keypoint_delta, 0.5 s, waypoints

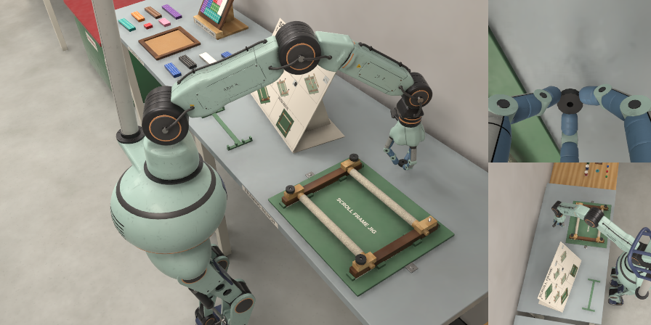R 379 997 1078, 0 100 0, 95 0 -31, 22, tips 0 -19 146, 16 10 146, -16 9 146. Base. Camera 1047, -6 66 75, 100 10 0

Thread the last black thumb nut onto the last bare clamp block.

R503447443515500477485500522t500505498i495496498m506497497 B500500500
